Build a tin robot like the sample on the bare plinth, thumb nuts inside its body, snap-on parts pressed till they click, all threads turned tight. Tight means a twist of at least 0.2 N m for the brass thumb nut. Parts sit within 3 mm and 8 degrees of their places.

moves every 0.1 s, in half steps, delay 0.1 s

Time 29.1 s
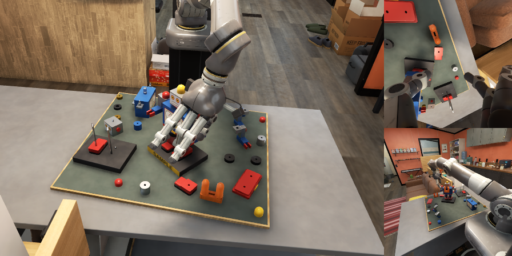C537 R508637415473596491443476422077t500449676i530622660m500549678r470624658e525566521

R509598494
R502604498500500500500
R500598500
R500580500i500503497
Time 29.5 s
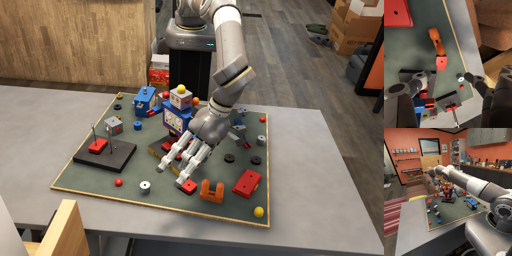C537 R511657414471595492442476422077t500449676i530621660m500549678r470624658e527578518

R498554500
R498530500
Ri500503497
hold
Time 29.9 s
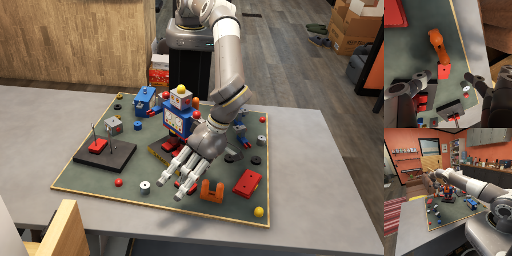C537 R511668414471595492442476422077t500449676i530620661m500549678r470624658e527583517

hold
R500500500i500503497
hold
Ri500503497
Ri500507494
hold
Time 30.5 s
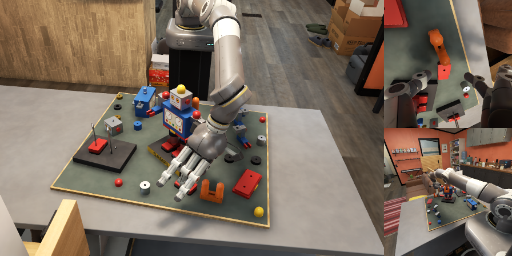C537 R511668414472595492442476422077t500449676i530617663m500549678r470624658e528583517

hold
Rt500507500i500503497m500493500r500501499
Rt500512500m500488500
Rt500512500m500488500
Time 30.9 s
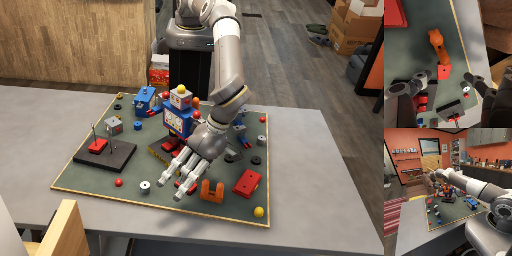C537 R511668414472595492442476422072t500451676i530624657m500546678r470623658e527583517

Rt500502500m500497500
Rt500512497i500496503m500483496r500499500
Rt500505500i500501500m500496500r500502498
Rt500513497i500497502m500482496r500501499
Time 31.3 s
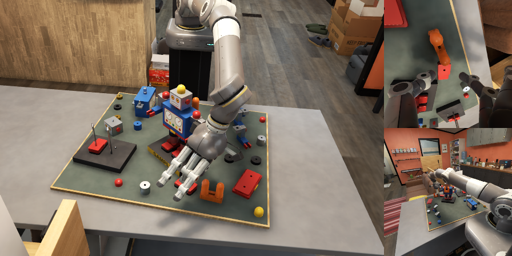C537 R511668414472595492442476422047t500462675i530622659m500532677r470621661e527583517

Rt500500501i500502498m500504502r500505496
Ri500502499m500504501
Rr500504496
hold
